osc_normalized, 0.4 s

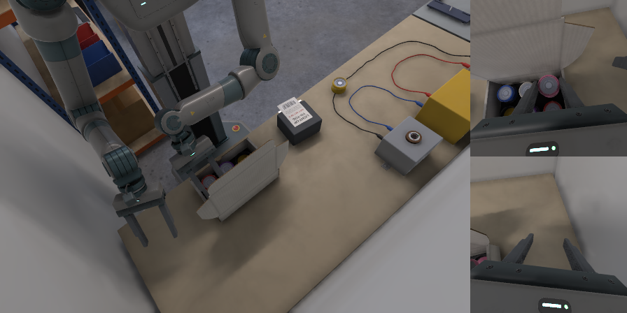R 466 -396 112, 52 -21 -83, -38 -93 0, 80. L 452 -178 105, 58 1 -81, 0 -100 -1, 55. Base. Camera 818 -243 908, -45 19 -87, 60 79 -14

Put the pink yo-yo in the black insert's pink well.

[0.000, 0.000, 0.000, 0.000, 0.000, 0.000, -0.24, 0.024, 0.001, -0.246, -0.012, -0.011, 0.015, 0.23, 0.000, 0.000, 0.000]
